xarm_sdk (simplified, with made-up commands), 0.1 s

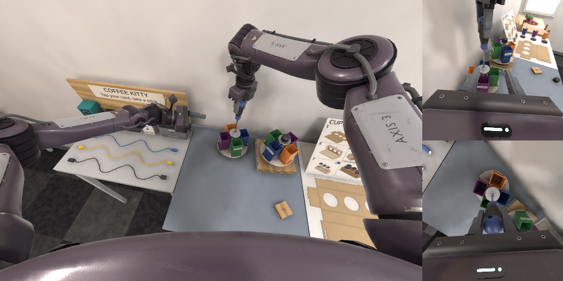R 644 -129 307, 1 0 -100, 63 -78 1, 33. L 587 26 286, 13 -93 -34, -99 -14 1, 52. Base. Camera 130 0 792, 58 -1 -82, -1 -100 0
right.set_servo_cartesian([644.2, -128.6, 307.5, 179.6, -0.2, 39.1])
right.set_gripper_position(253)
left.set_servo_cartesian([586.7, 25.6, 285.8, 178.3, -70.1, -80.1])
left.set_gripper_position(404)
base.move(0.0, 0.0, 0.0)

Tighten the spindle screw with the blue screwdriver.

right.set_servo_cartesian([644.8, -128.3, 303.9, 180.1, -0.3, 10.1])
right.set_gripper_position(0)
left.set_servo_cartesian([587.0, 25.8, 285.6, 178.2, -70.0, -80.0])
base.move(-0.1, -0.2, 0.0)
